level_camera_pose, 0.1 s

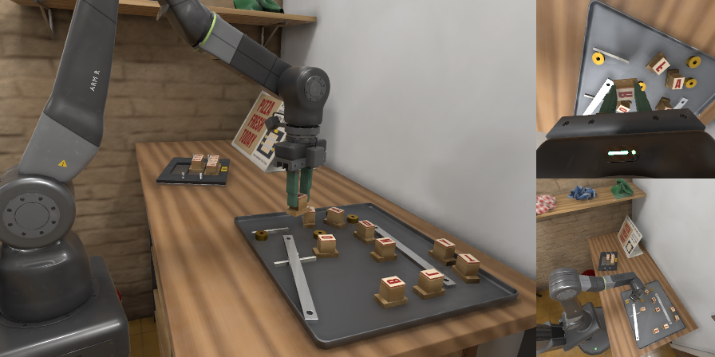R 76 271 720, 2 100 -1, 68 -1 73, 29. Base. Camera 365, 1 31 95, 100 -5 0
R519568430502600499568499573029 B500500500

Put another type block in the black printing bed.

R511568441502600500545499589019
